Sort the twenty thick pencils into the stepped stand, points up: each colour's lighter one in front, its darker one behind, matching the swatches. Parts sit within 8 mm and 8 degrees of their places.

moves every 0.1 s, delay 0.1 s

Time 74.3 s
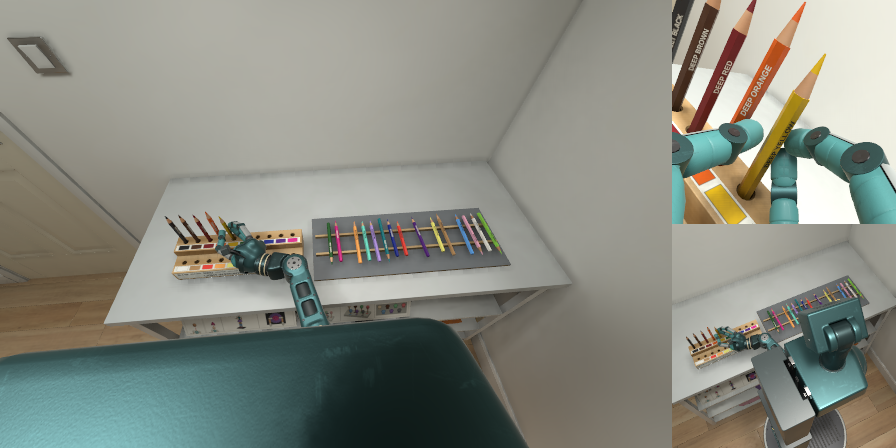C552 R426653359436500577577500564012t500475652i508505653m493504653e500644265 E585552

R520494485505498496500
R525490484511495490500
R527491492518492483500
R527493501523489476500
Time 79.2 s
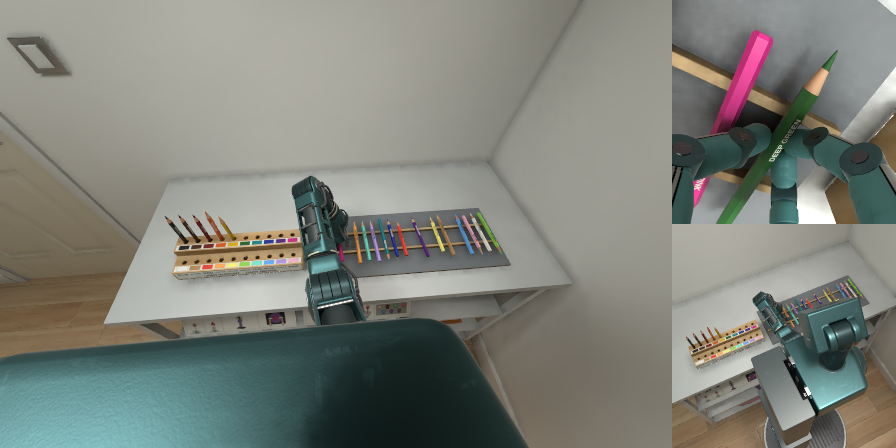C552 R494675361486599499401486491008t500481652i507504653m492505652e499620296 E585552

R501491500
R501481502500501501500
R496475508501503508500
R488473514502506517500
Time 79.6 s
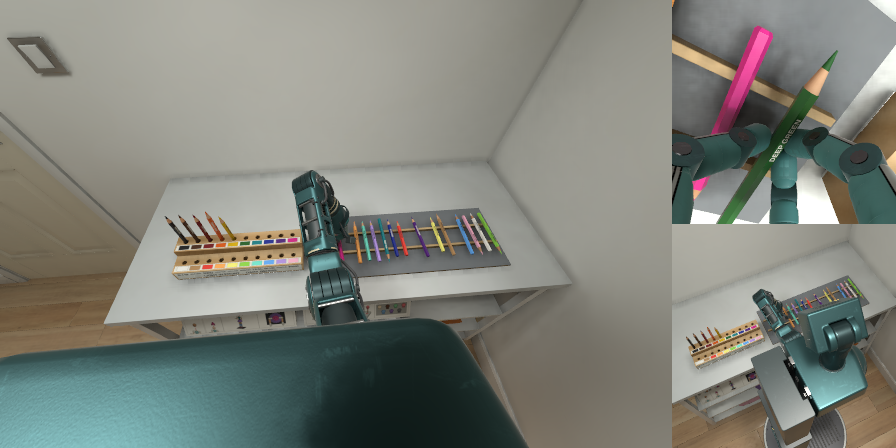C552 R494668363481598500402481493008t500481652i507504653m492505652e500618297 E585552

R480476519503510525500
R474480521503514531500
R471481516501518534500
R469481509498520534500
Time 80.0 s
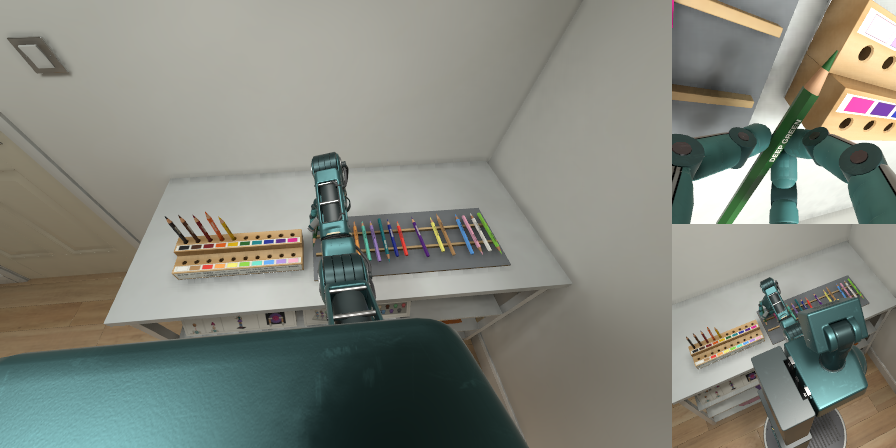C552 R481658371443581511419442510008t500481652i507504653m492505652e507614301 E585552

R469482503495521532500
R469485499493522532500
R469488495491522532500
R469489492489522531500
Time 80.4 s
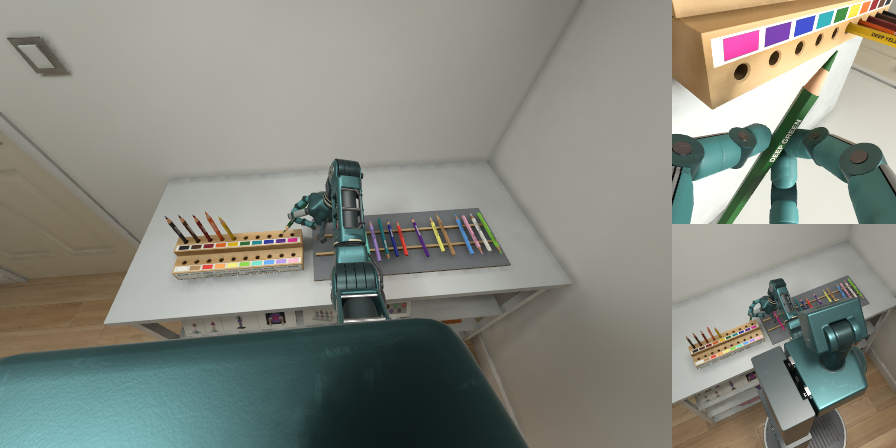C552 R467650371418549529463415537008t500481652i507504653m492505652e511620297 E585552

R470490490487521530500
R472490488486520530500
R473489486484519530500
R474488484482518530500
